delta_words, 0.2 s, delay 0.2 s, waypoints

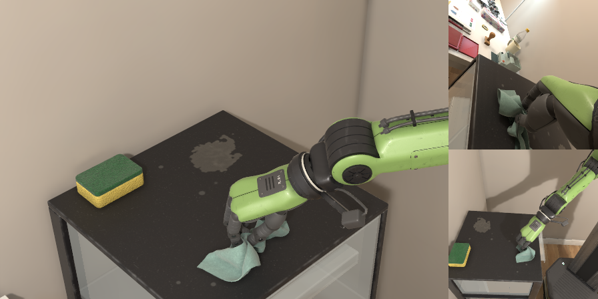R 16 740 808, -18 94 28, -98 -15 -12, 0, tips 19 42 123, 21 57 126, 3 46 125, -12 47 122. Camera 768, -1 58 81, 100 2 0

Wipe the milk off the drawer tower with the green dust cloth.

R right 1 down 1 near 2 tipaway 0t497508497i499491497m501497498r500501500
